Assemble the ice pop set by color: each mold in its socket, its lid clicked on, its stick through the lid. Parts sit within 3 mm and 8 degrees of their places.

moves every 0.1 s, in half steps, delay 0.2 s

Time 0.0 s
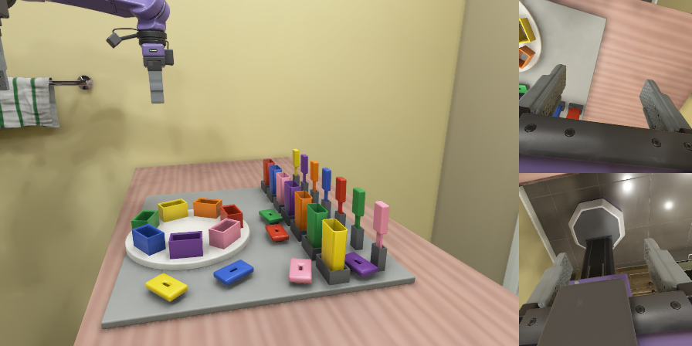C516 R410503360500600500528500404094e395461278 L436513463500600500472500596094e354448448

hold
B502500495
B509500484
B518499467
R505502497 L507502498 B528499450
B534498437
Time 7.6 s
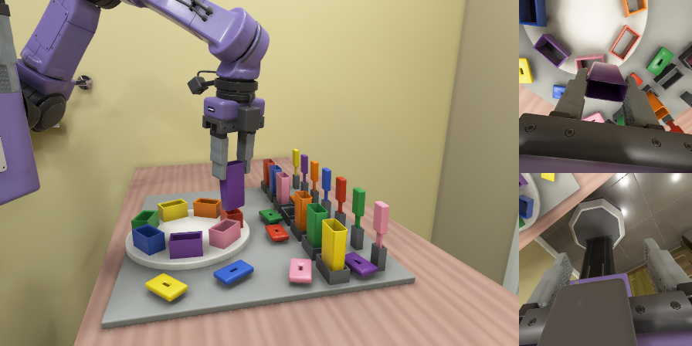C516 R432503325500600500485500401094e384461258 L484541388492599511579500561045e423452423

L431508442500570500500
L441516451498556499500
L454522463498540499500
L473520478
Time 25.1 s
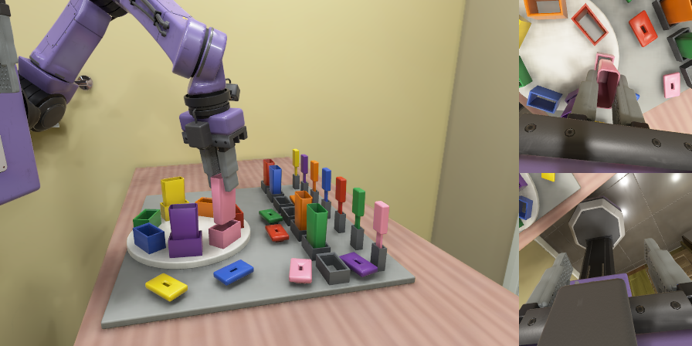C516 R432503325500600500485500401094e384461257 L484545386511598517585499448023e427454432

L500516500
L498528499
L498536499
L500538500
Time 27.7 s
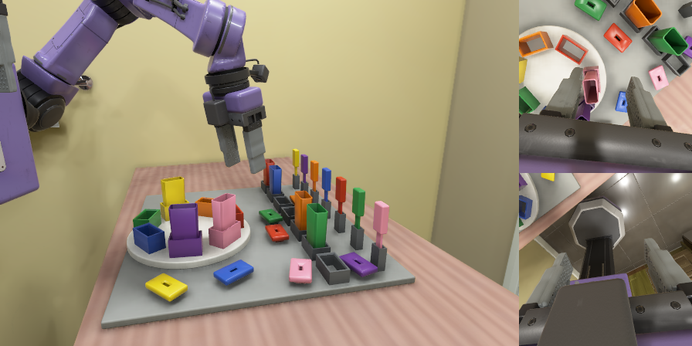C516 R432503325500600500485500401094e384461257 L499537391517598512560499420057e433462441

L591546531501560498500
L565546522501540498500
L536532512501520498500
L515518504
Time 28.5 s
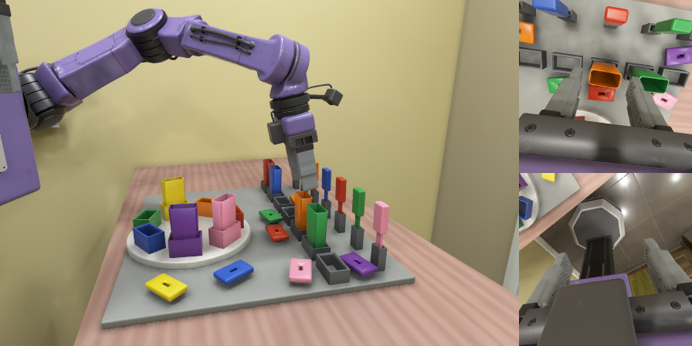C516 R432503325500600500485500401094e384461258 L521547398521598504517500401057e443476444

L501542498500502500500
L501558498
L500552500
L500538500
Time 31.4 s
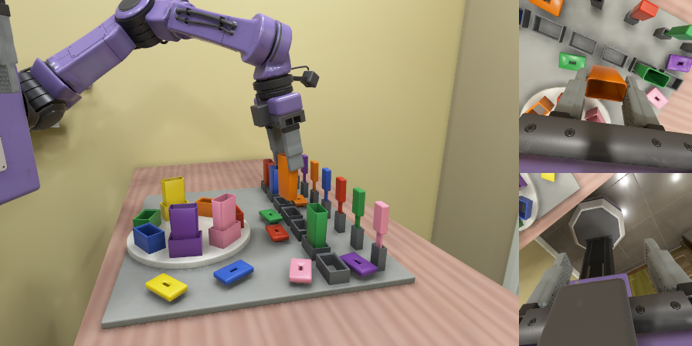C516 R432503325500600500485500401094e384461257 L509537403519598510551498414045e433465448

L369514554501426502500
L372522550501426502500
L380526546501430502500
L403532538499446502500
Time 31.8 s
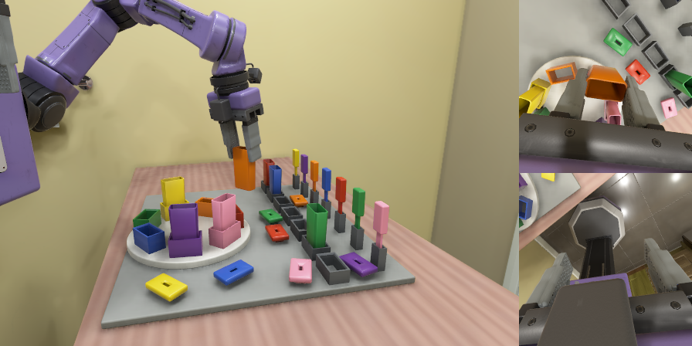C516 R432503325500600500485500401094e384461258 L487538412513598517582498443045e420455453

L430534529499464502500
L460526516499480502500
hold
hold
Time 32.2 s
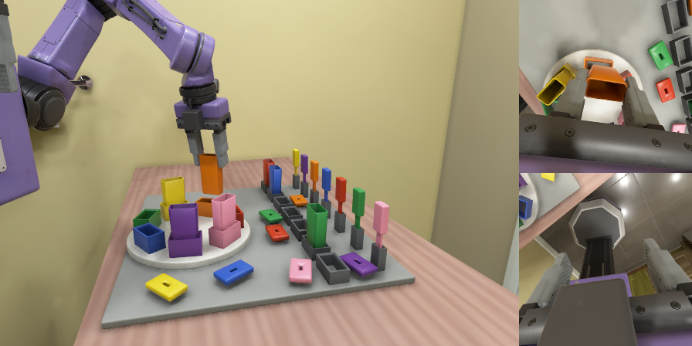C516 R432503325500600500485500401094e384461258 L473543417508598519594499466045e412451455

hold
hold
L500510500
L500518500
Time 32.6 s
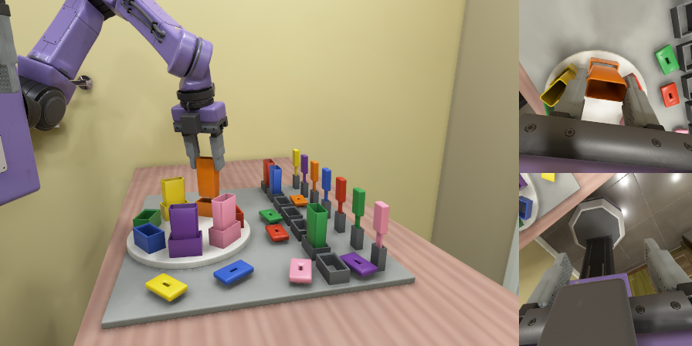C516 R432503325500600500485500401094e384461258 L473544417507598519595499468045e412451454

L500530500
L501536498e521510499
L500540500
L500538500
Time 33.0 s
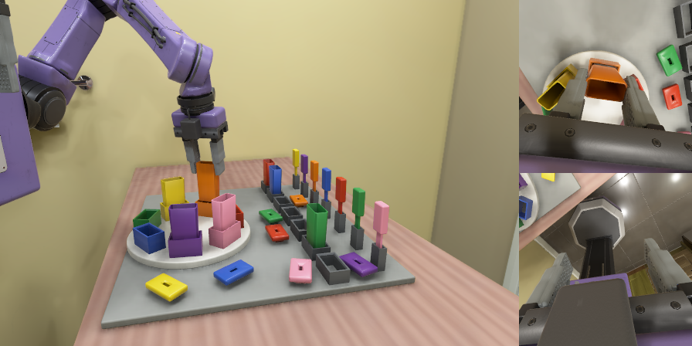C516 R432503325500600500485500401094e384461258 L473548417507598520595500468045e414452454

L500532500
L500522500
L500512500
hold
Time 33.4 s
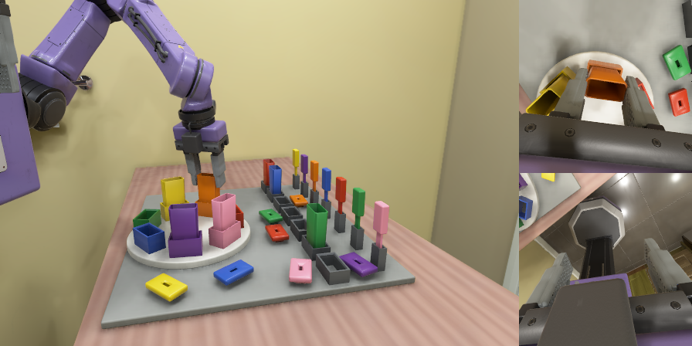C516 R432503325500600500485500401094e384461257 L473554417507598520595500468045e418453453

hold
L498500499500500500510
hold
L500500500
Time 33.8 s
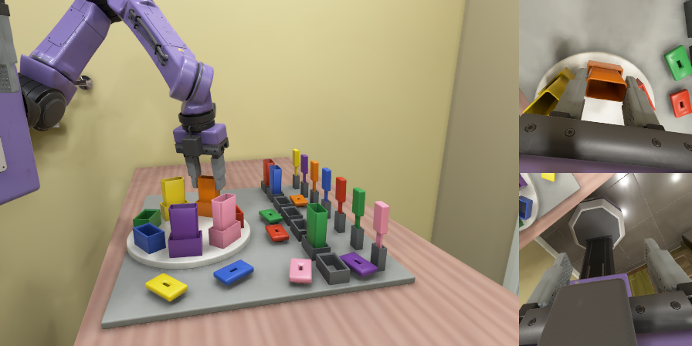C516 R432503325500600500485500401094e384461257 L473555417507598520595499468055e418453453

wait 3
L500480500
L499456502
L504426507500504500500
L512414518500510500500
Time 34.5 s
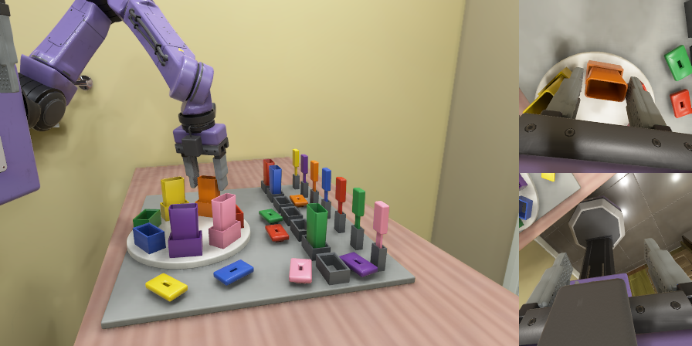C516 R432503325500600500485500401094e384461258 L473553417507598520595500468055e416453454

L533430546500528500500e473514555
L554458577500546500500
L568490599502560501500
L574506609502564501500
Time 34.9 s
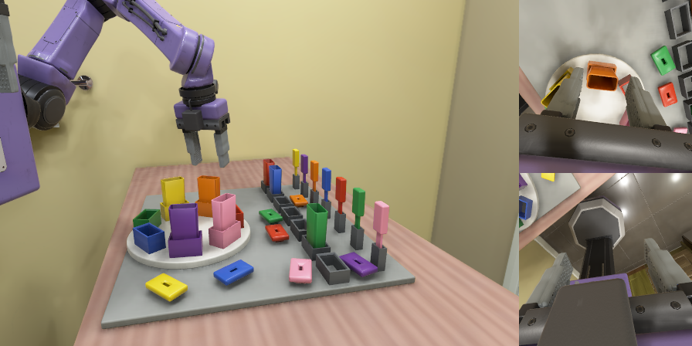C516 R432503325500600500485500401094e384461257 L476540421509598519591499459055e411454461

L574514607502566501500
L573514605500566500500
L571514604500566500500e506582570
L571514606501564498500e507580558
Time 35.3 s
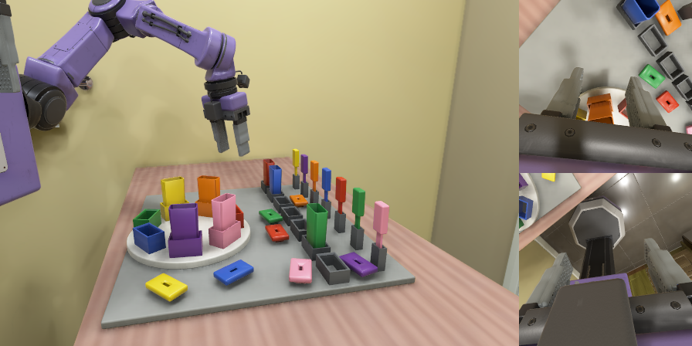C516 R432503326500600500485500401094e384461257 L488541439515598514569500428055e412466476

L571518604502562499500e511574544
L565522596502558499500
L552526574502546499500
L537528554501532498500
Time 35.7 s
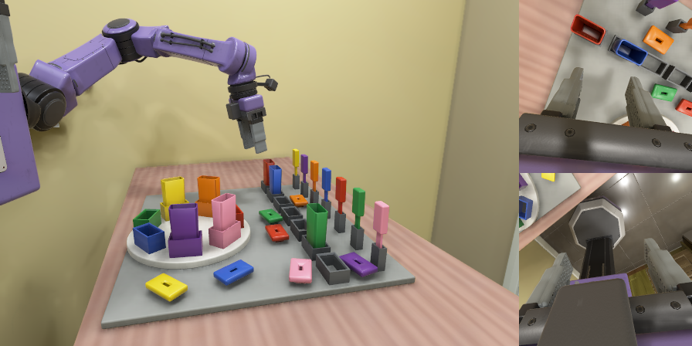C516 R432503326500600500485500401094e384461257 L500543457519598507538500407055e413478484

L521522529
hold
hold
hold
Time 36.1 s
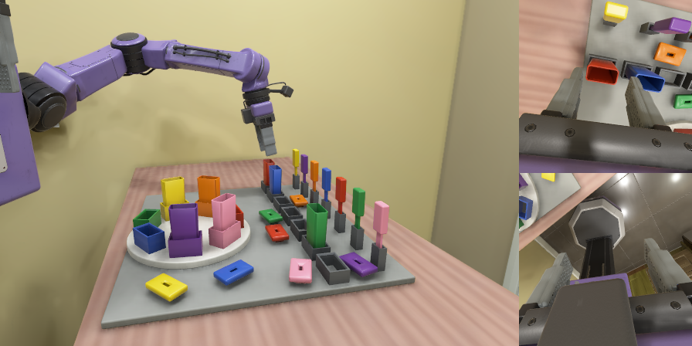C516 R432503325500600500485500401094e384461258 L507548466520598504520500402055e415483485

hold
L500500500
L500504500
L500522500
L500542500
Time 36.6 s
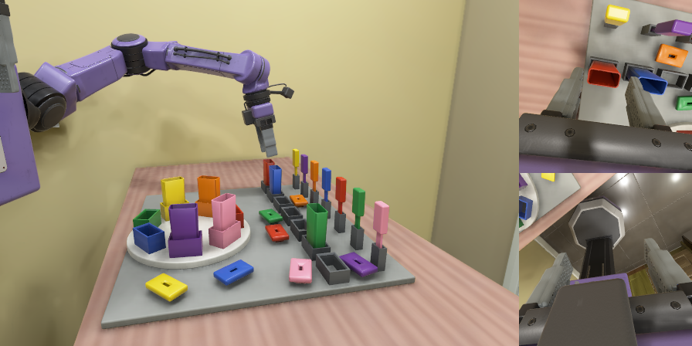C516 R432503325500600500485500401094e384461258 L507548466521598504520500402055e415483486

L500554500
L500552500
L500536500
L500522500
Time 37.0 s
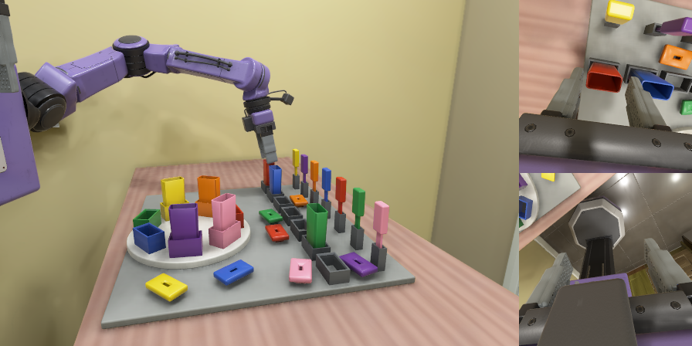C516 R432503325500600500485500401094e384461258 L507554466520598504521500402055e416485486

L500508500500500500500
hold
hold
L500498500500500500493
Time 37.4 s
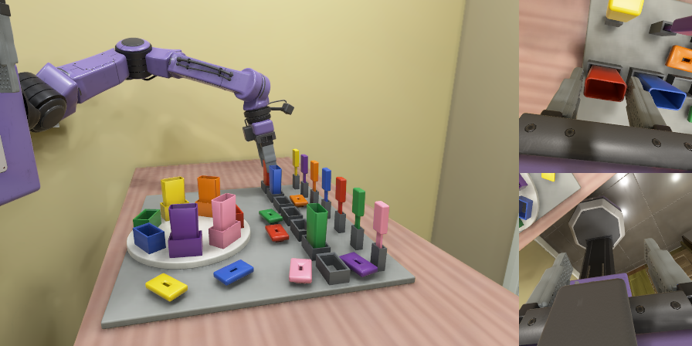C516 R432503325500600500485500401094e384461258 L507558466520598504521500402055e417485486

hold
L500498500500500500493
hold
L500500500500500500493
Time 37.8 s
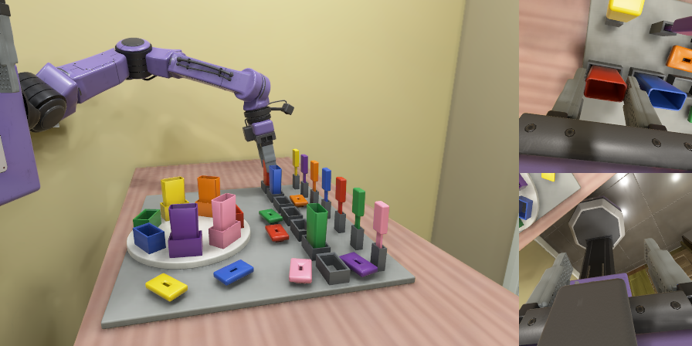C516 R432503325500600500485500401094e384461258 L507558466520598504521500402045e417485486

hold
hold
L498500499500500500504
hold
hold
L500500500
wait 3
L500478500
L500452500
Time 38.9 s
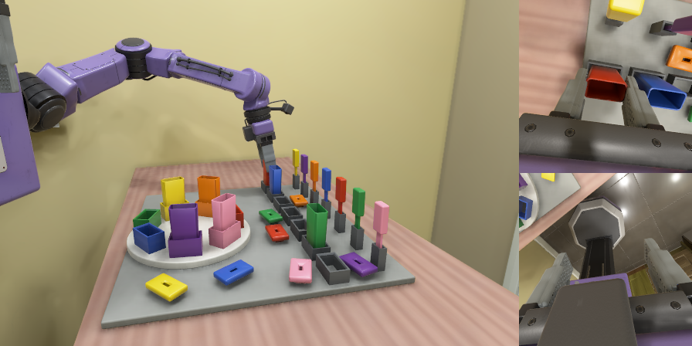C516 R432503325500600500485500401094e384461258 L507558466520598504521500402045e417485486

L500416500
L499392496e489472493
L495382480500498500500
L488388459
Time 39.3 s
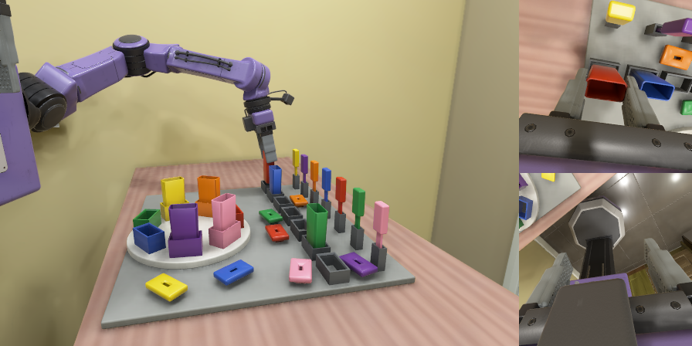C516 R432503325500600500485500401094e384461258 L507547466521598504521500402045e415482485

L476420427500494500500
L466456397500494500500
L459492377499492502500
L459512371499492502500e511464468
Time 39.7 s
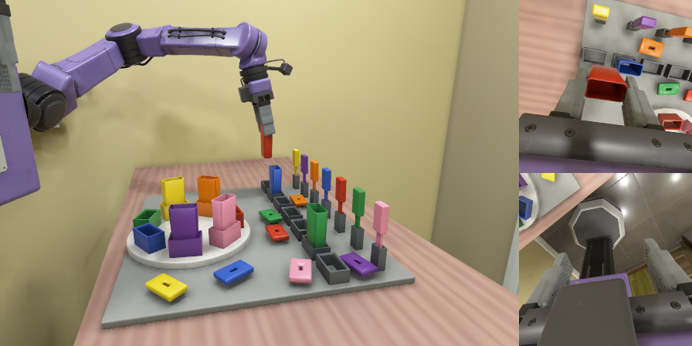C516 R432503325500600500485500401094e384461258 L504532456521598505523500403045e413474482

L459522371499492502500
L458528372500492500500
L458528372498492499500
L458528372498492499500
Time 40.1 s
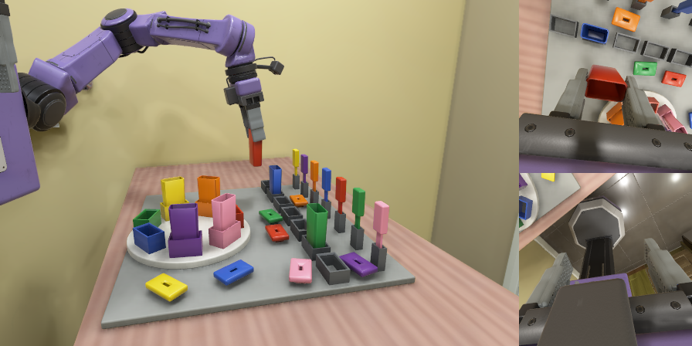C516 R432503325500600500485500401094e384461258 L496534434520598506528500404045e415468475

L459530375498492499500
L461534384e531474434
L469538407498496499500e529486446
L477538432498496501500
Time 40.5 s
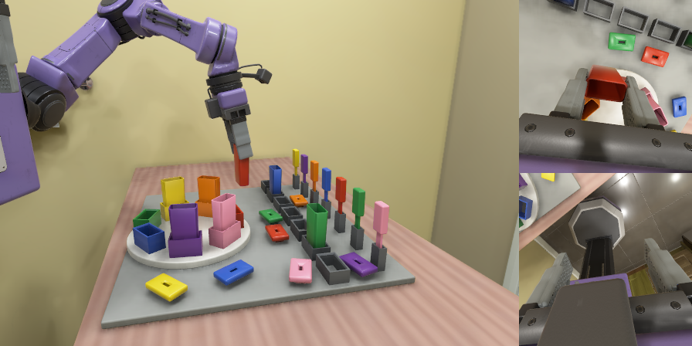C516 R432503325500600500485500401094e384461258 L489539413520598507533500405045e420461464

L489528464
hold
hold
hold
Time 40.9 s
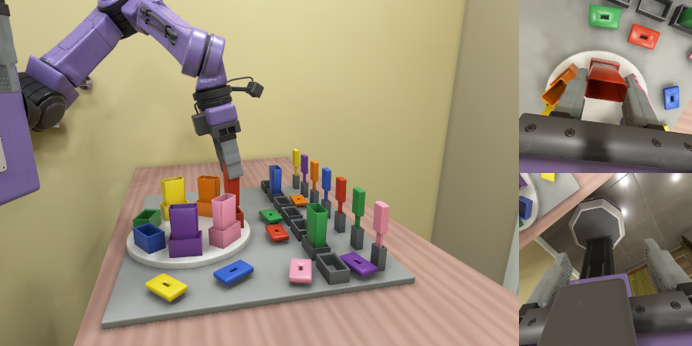C516 R432503325500600500485500401094e384461258 L487544404519598507534500406045e423460458

L498508499
L500518500
L500530500
L500536500
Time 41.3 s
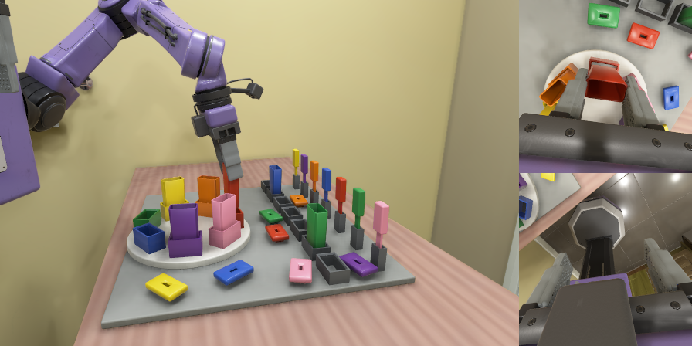C516 R432503325500600500485500401094e384461258 L486546404519598507534500406045e424461458

L500538500
L500538500
L500530500
L500522500
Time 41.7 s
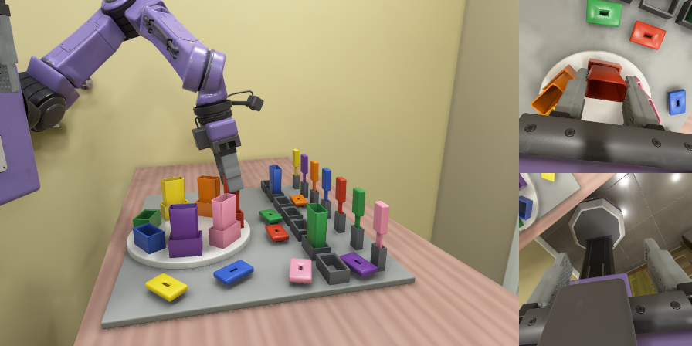C516 R432503325500600500485500401094e384461258 L486552404519598507534500406045e426462457

L500512500
hold
hold
L498502499500500500510
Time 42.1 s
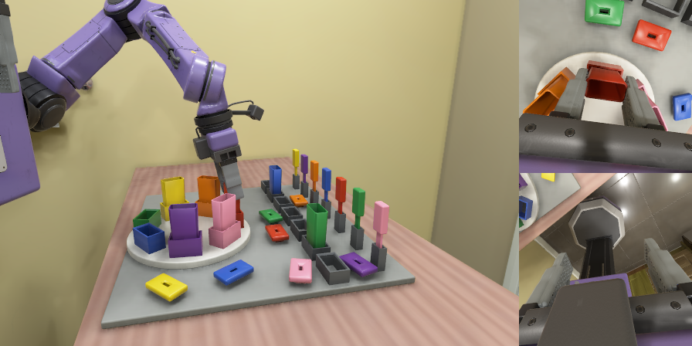C516 R432503325500600500485500401094e384461258 L487555404519598507534500406045e427463457

hold
L500500500
hold
hold
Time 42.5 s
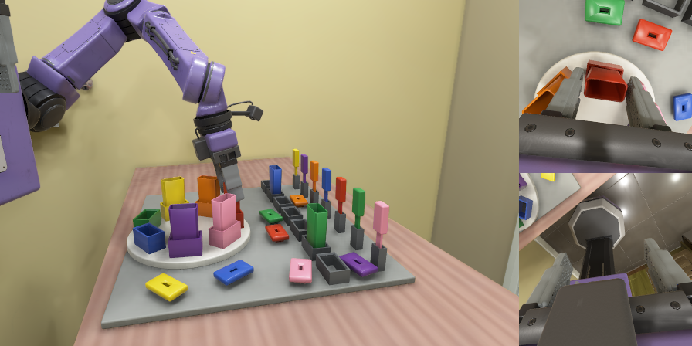C516 R432503325500600500485500401094e384461258 L486555404519598507534500406055e427463457

hold
L500482500
L500460500
L503430497
L512416493501502498500e480484505
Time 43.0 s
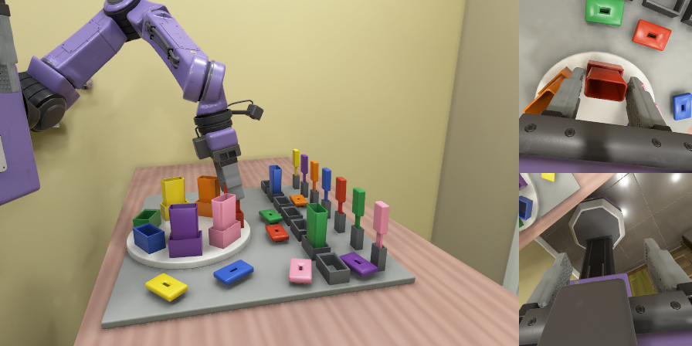C516 R432503325500600500485500401094e384461258 L486553404519598506534499406055e426462457

L540430476501506498500
L572456457501508496500
L596488443503510497500
L606504438504510495500
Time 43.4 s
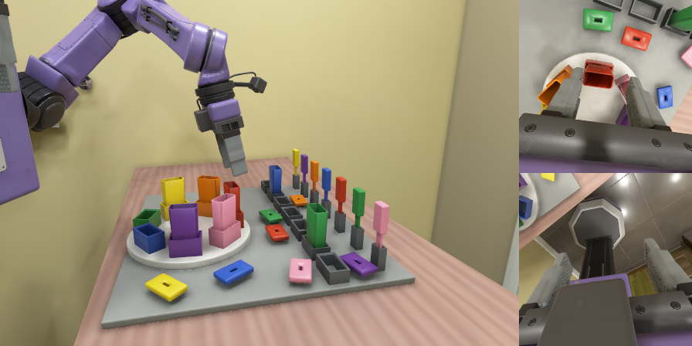C516 R432503326500600500485500401094e384461258 L492540401521598506532499405055e426460455

L605514435502512494500
L602516437500512492500
L599520440500510492500
L592524444502510494500
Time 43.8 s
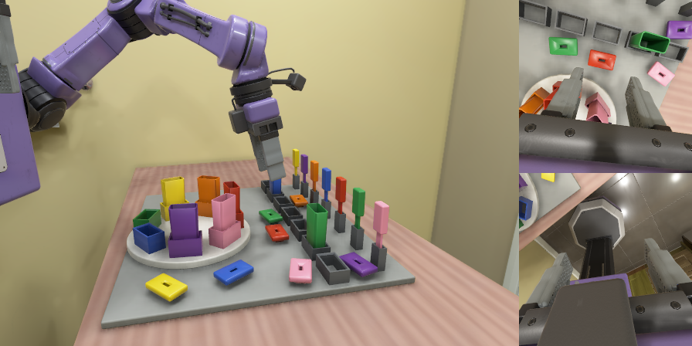C516 R432503325500600500485500401094e384461258 L510542390523597506526500403055e437466441

L574530456502508494500
L553532467
L529524483
hold
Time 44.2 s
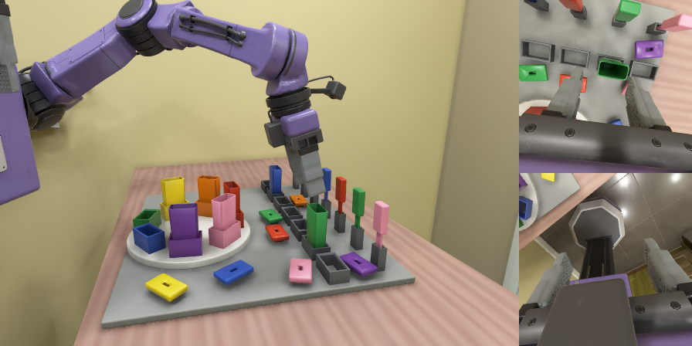C516 R432503325500600500485500401094e384461258 L523546382526596506521501402055e444475429

hold
hold
hold
L500520500
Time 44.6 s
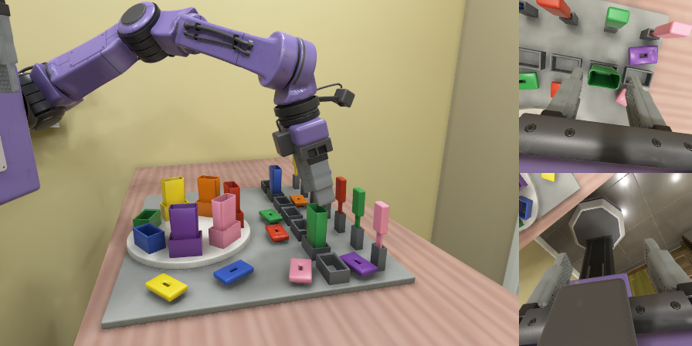C516 R432503325500600500485500401094e384461258 L525548381527596506521500402055e445477428

L500540500e509520505
L500556500
L500554500
L500538500
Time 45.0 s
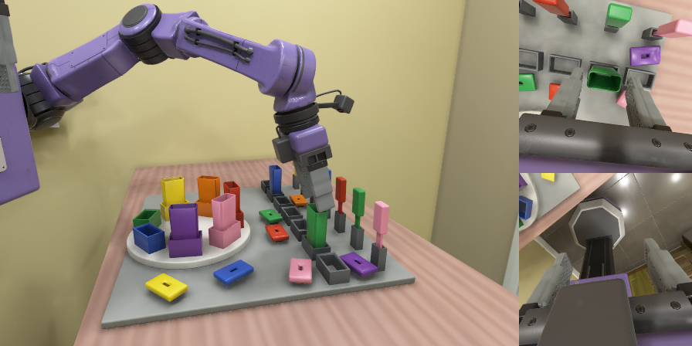C516 R432503325500600500485500401094e384461257 L525553381527596506521500402055e446479428

L500522500
hold
hold
L500500500
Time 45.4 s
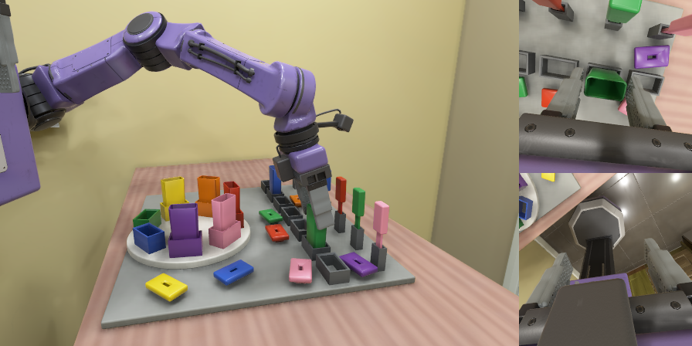C516 R432503325500600500485500401094e384461258 L525558381527596506521500402055e447481428

L500500500500500500493
hold
L498500499500500500493
hold
L500500500500500500493
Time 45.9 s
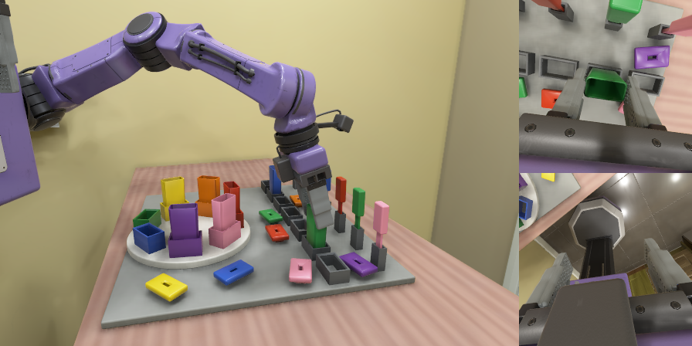C516 R432503325500600500485500401094e384461258 L525558381527596506521500402045e447482428

hold
hold
L500500500500500500504
hold
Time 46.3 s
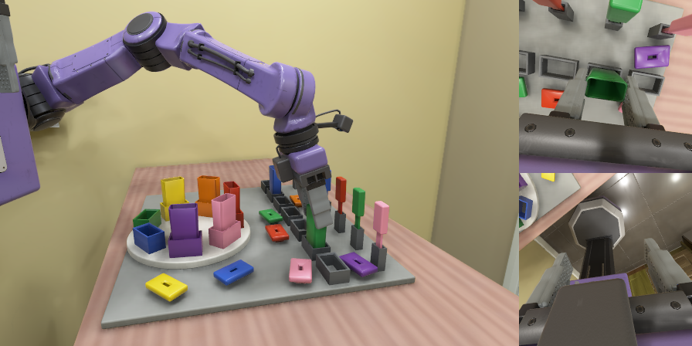C516 R432503325500600500485500401094e384461258 L525558381527596506521500402045e447482428

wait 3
L500478500
L500454500
L498420501500496500500
L493402502500488500500
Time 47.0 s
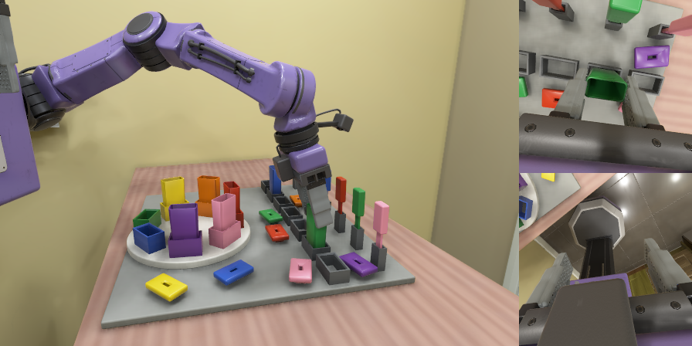C516 R432503325500600500485500401094e384461258 L525555381527596506521500402045e446480428

L484400506500466500500
L470412511500446500500
L455432515500430500500
L439446519500426500500
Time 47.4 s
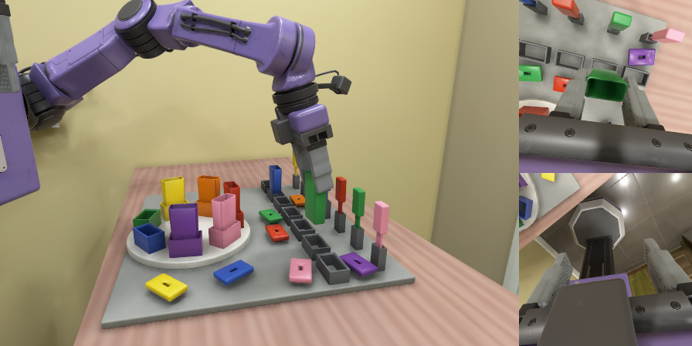C516 R432503325500600500485500401094e384461258 L523539382526596510536499407045e442473426

L428460520499424502500
L421468522501424502500e460450495
L419478524501424502500e460454493
L417484523501424502500e458456495
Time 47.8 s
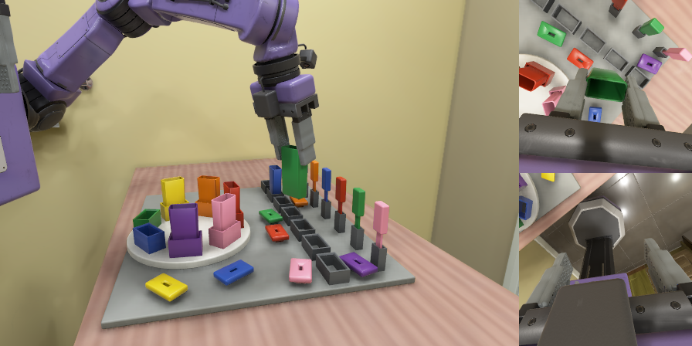C516 R432503325500600500485500401094e384461258 L512531385520596519572499431045e435463424

L415490522499424502500
L413494522499424502500
L413498522500424500500
L412500519501424502500
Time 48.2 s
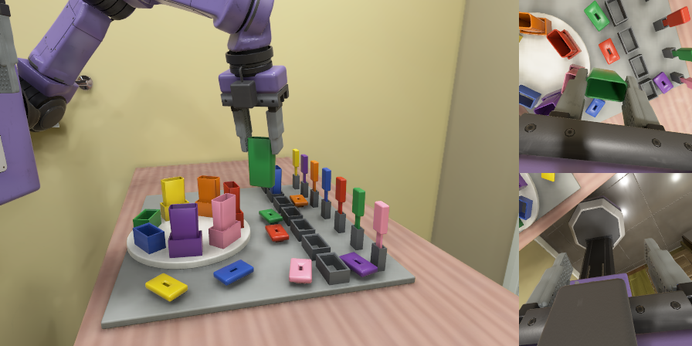C516 R432503325500600500485500401094e384461258 L497529389509596526595499469045e428455424

L414502520501424502500
L412504518501422502500
L414506520499422502500
L412506518499424502500
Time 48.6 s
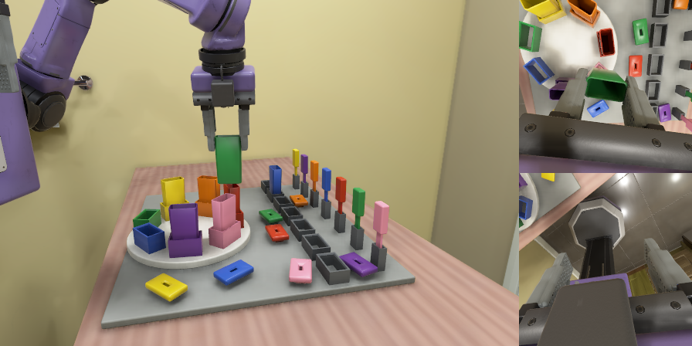C516 R432503325500600500485500401094e384461258 L483529392497596527599499514045e419449422

L414508518499424502500
L414510518499424502500
L415514516500424500500
L415516514500424500500
